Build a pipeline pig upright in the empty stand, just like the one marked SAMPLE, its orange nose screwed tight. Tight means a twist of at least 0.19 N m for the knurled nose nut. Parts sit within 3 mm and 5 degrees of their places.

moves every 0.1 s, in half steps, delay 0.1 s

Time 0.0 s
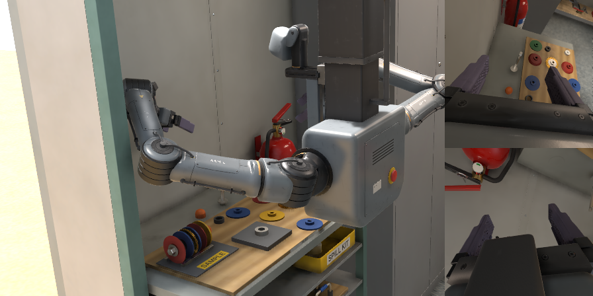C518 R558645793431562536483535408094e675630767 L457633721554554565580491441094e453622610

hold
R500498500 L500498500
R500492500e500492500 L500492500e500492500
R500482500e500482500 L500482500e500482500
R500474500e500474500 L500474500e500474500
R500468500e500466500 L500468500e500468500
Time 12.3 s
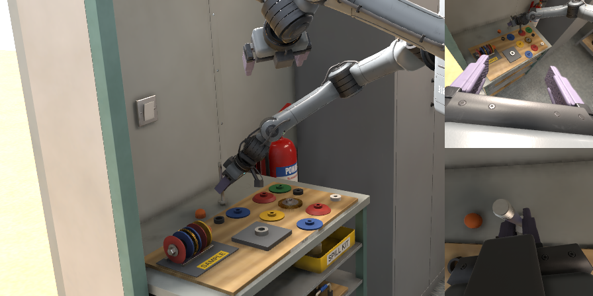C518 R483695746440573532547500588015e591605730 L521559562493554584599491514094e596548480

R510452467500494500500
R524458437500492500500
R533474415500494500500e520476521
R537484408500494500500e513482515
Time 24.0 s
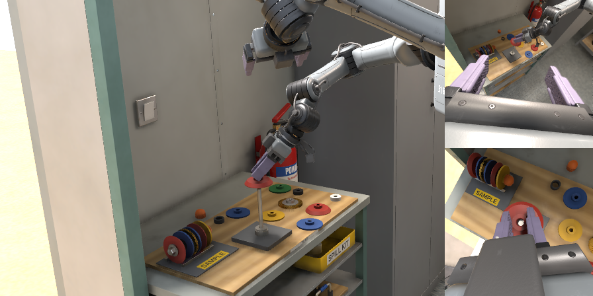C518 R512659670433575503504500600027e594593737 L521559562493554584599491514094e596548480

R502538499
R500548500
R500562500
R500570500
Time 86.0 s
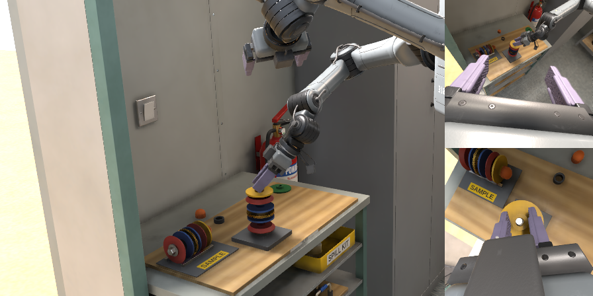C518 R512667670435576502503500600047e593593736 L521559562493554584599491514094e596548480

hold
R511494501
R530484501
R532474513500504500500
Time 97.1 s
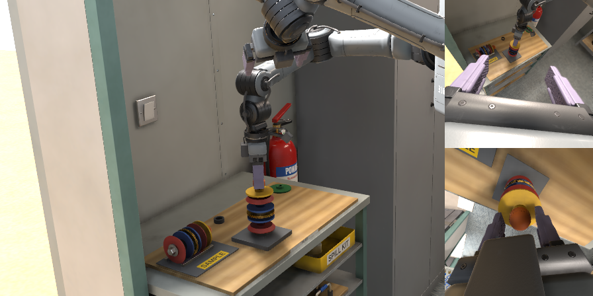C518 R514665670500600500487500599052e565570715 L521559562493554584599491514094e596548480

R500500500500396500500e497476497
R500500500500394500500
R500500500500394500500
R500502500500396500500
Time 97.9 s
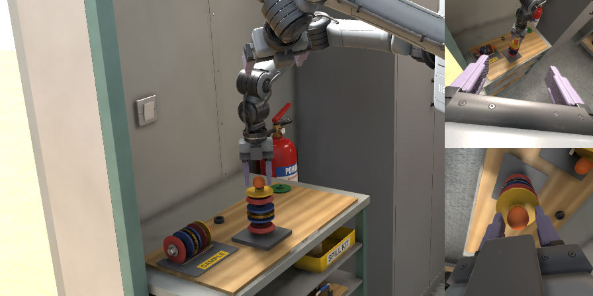C518 R514665670500600500401500483052e564563713 L521559562493554584599491514094e596548480

R500500500500394500500
R500500500500394500500
R499500498500394500500e500496500
R500500500500396500500
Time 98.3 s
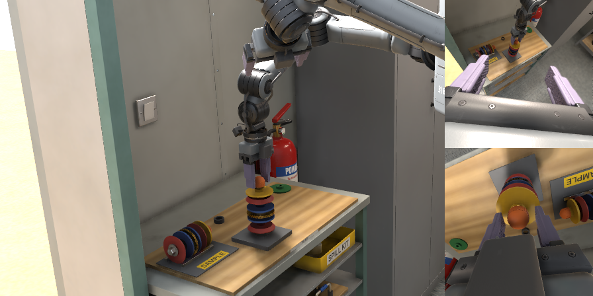C518 R514665670500600500444500417052e564560712 L521559562493554584599491514094e596548480

R501500502500396500500e500502500
R500500500500394500500
R500500500500394500500
R500498500500394500500e499498498
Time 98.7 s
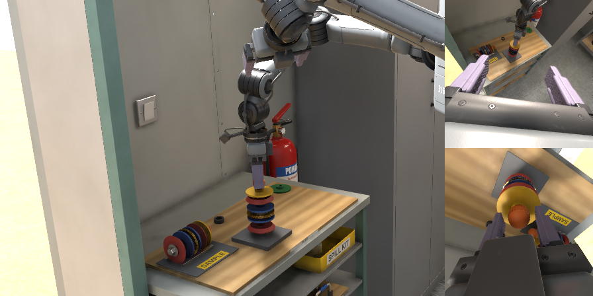C518 R514665670500600500521500402052e563559712 L521559562493554584599491514094e596548480

R500500500500396500500e501510504
R500502500500396500500
R500500500500394500500e500502500
R500498500499394498500
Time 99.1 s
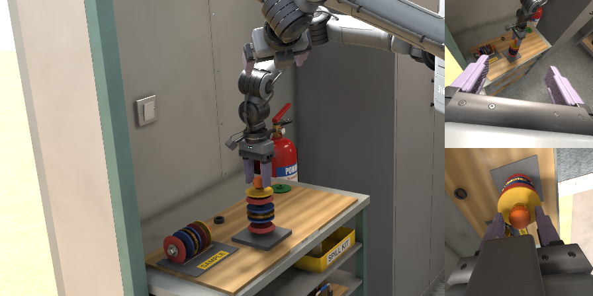C518 R514665670500600500585500448052e564560712 L521559562493554584599491514094e596548480

R501500502499396498500e500500500
R497500499500422500500e501508504
R500502500500466500500
hold
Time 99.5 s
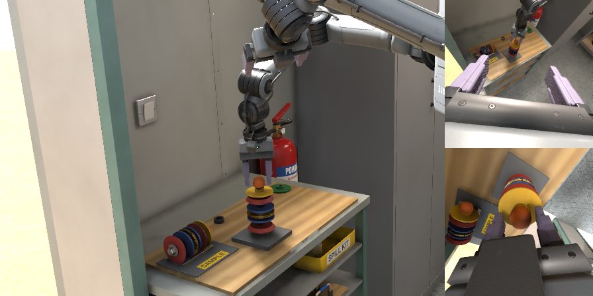C518 R514665670500600500599500510052e564561712 L521559562493554584599491514094e596548480

R500500500500500500500
R500500500500500500493
hold
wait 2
R500500500500500500493
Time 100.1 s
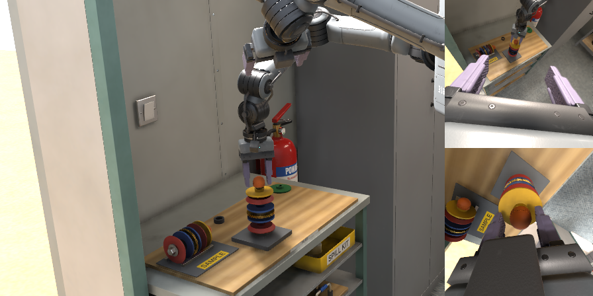C518 R514665670500600500599500511045e564561712 L521559562493554584599491514094e596548480

hold
R500500500500500500493
hold
R500500500500500500493
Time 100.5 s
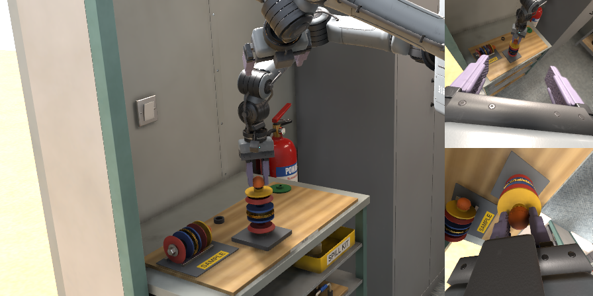C518 R514665670500600500599500511034e564561712 L521559562493554584599491514094e596548480

hold
hold
R500500500500528500500
R500500500500572500500
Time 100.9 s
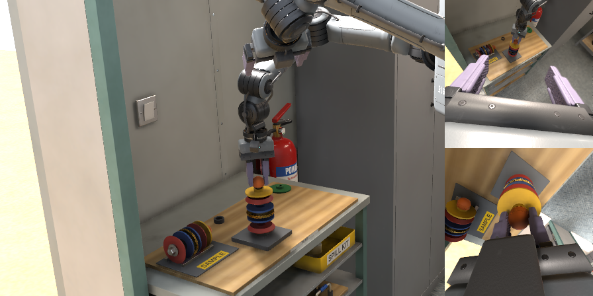C518 R514665670500600500600500508033e564561713 L521559562493554584599491514094e596548480

R500500500500596500500
R500500500500602500500
R500500500500604500500
R500500500498604501500e504512507
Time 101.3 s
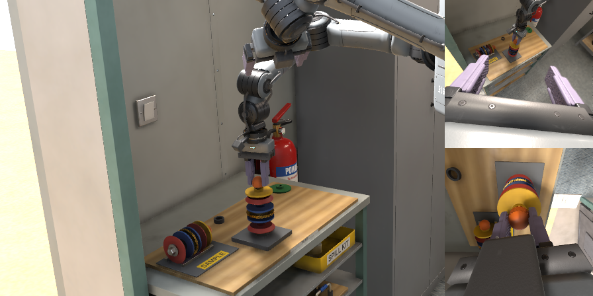C518 R514665670500600501580500440033e564566714 L521559562493554584599491514094e596548480

R500500500498604501500
R499500498500604500500
R499500498500604500500
R499500498498604501500
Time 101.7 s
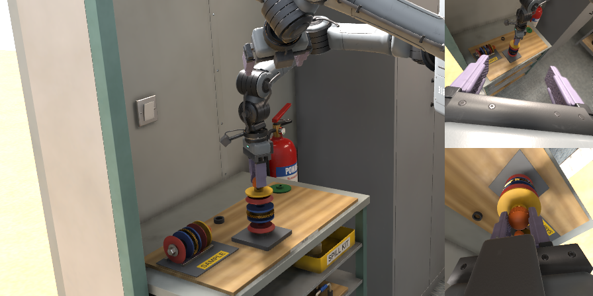C518 R514665670500600501513501401033e565569715 L521559562493554584599491514094e596548480

R498500501498604501500e501496504
R498500501498604501500
R497500499501604502500e501506502
R499500498501606502500e502498499
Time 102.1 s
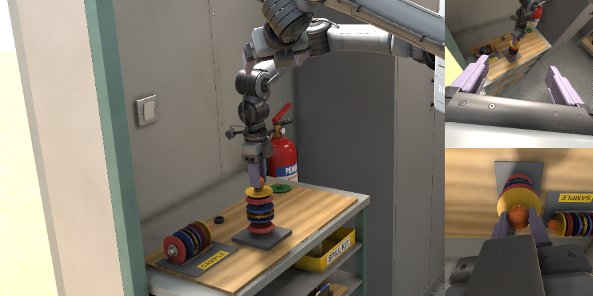C518 R514665670501600500438501421033e565570715 L521559562493554584599491515094e596548480

R499500498499604503500e503492501
R498500501499604503500
R498500501498604501500e501500502 Le500500500
R498500501499604503500
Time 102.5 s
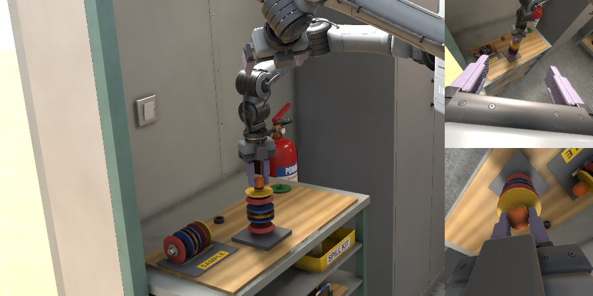C518 R515665670501600500401501490033e565569715 L521559562493554584599491514094e596548480

R497500499501604502500e501504502
R497500499501604502500e500496500
R498500501501604502500
R498500501501604502500e501504504
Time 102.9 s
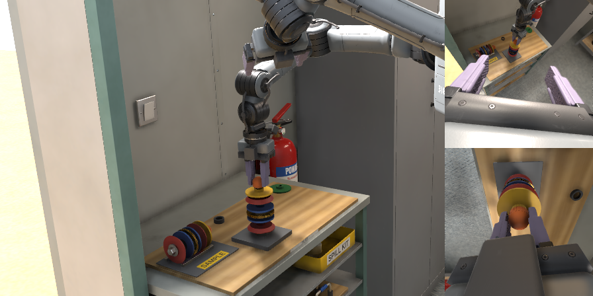C518 R514665670501600500423501564033e565570715 L521560562493554584599491514094e596548480

R498500501501604502500e500492500
R498500501501604502500
R500500500501604502500e503506503
R500500500500604500500
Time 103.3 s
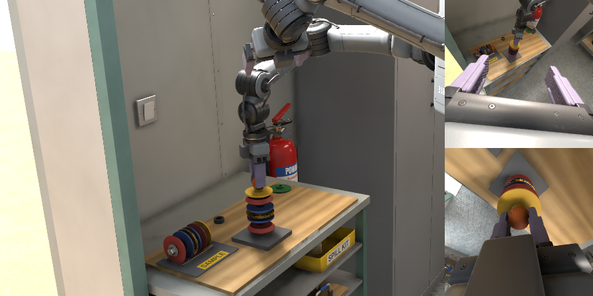C518 R514665670500600500492500600033e565570715 L521559562493554584599491514094e596548480

R498500501500576500500
R500500500500534500500
R500500500
hold
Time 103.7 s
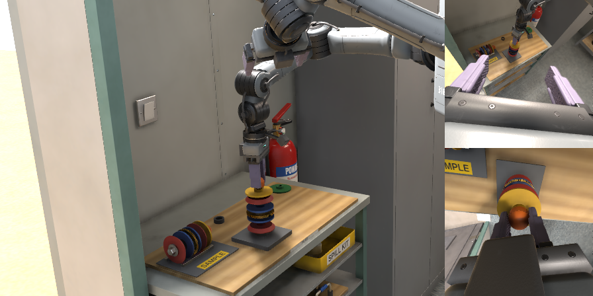C518 R514665670500600500536500593033e565571716 L521559562493554584599491514094e596548480

R500500500500500500511
hold
hold
hold
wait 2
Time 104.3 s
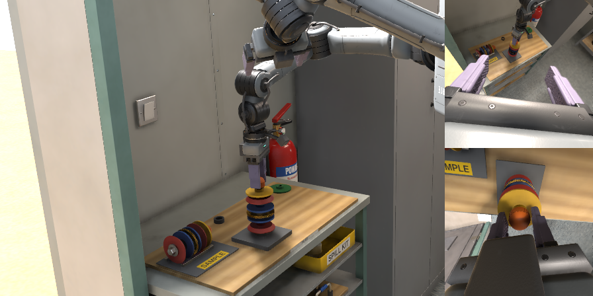C518 R514665670500600500536500593044e565571716 L521559562493554584599491514094e596548480

hold
R500500500500472500500
R500500500500430500500
R500500500500404500500e497482497
R500500500500398500500
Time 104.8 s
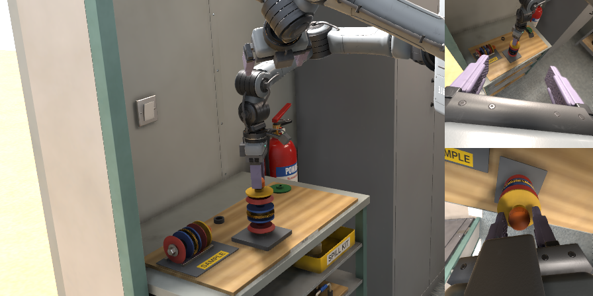C518 R514665670500600500502500600044e565570715 L521559562493554584599491514094e596548480

R500500500500396500500
R500502500500396500500
R500500500500396500500e499482496
R500498500500398500500
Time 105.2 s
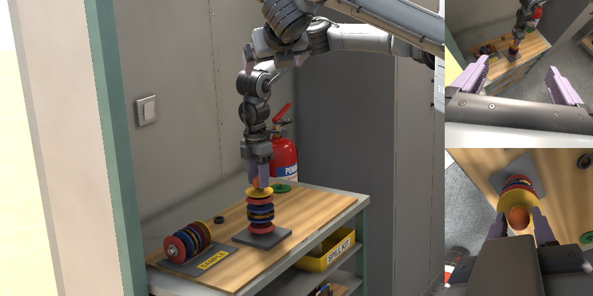C518 R514665670500600500430500571044e565566714 L521559562493554584599491515094e596548480

R501498502500398500500
R497498499500396500500e496480493
R500502500500396500500
R500500500500396500500
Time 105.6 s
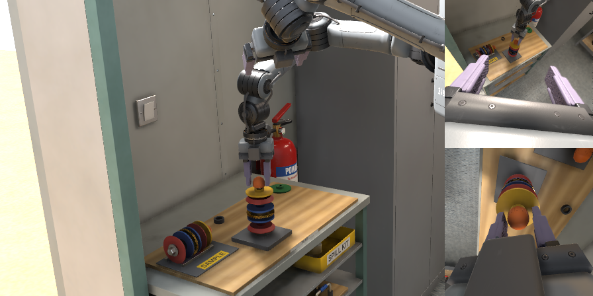C518 R514665670500600500400500500044e564563713 L521559562493554584599491514094e596548480

R503502501500396500500e497480491
R499500498500396500500e499488496
R498498501500398500500
R500500500500398500500e501502502
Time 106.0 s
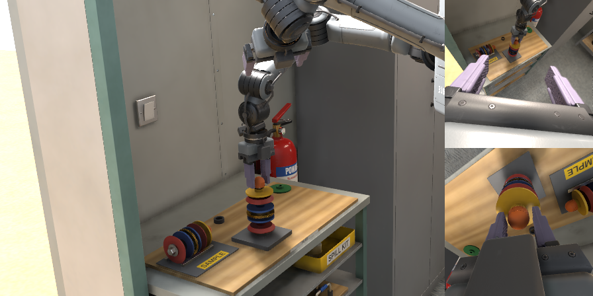C518 R514665670500600500430500428044e564560712 L521559562493554584599491514094e596548480

R500500500500396500500
R500502500500396500500e500498500
R500500500500396500500e501506502
R501500502500398500500
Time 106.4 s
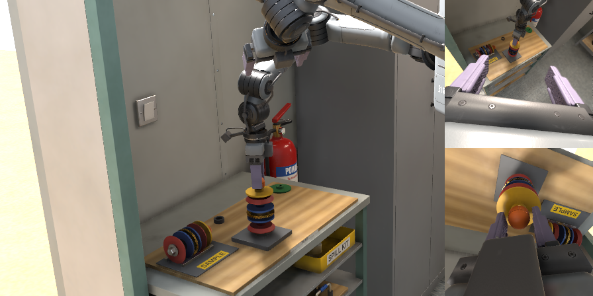C518 R514665670500600500503500400044e564561712 L521559562493554584599491514094e596548480

R500500500500396500500e500502500
R499498498500396500500
R500500500500396500500e500500500
R500500500500396500500e501504502
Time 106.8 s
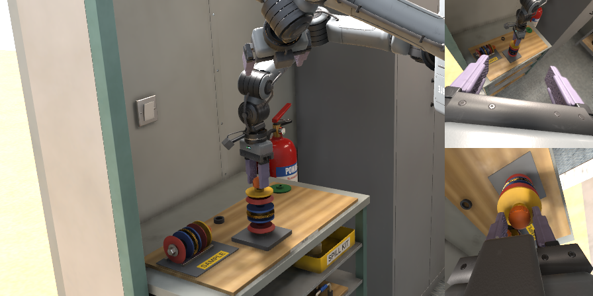C518 R514665670500600500573500432044e564560712 L521559562493554584599491514094e596548480

R500500500500398500500
R500500500500398500500e500500500
R500500500500424500500
R501502502500466500500
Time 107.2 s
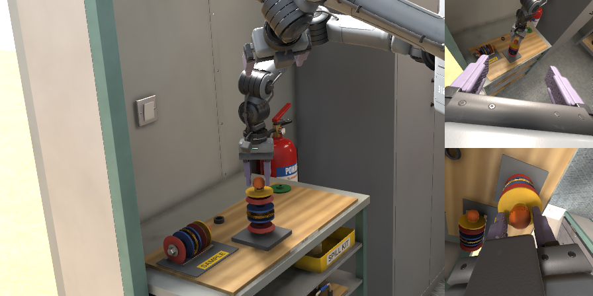C518 R514665670500600500600500501044e564560712 L521559562493554584599491514094e596548480

hold
hold
R500498500500502500493
hold
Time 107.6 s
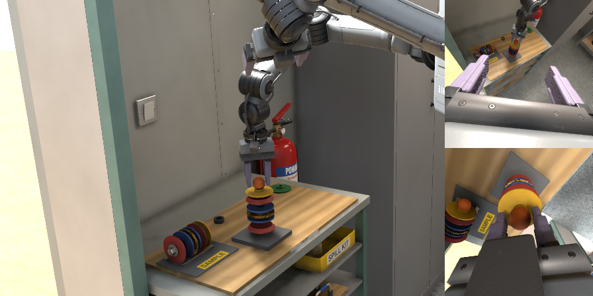C518 R514665670500600500600500509044e564560712 L521559562493554584599491514094e596548480

hold
hold
hold
R500500500500500500493
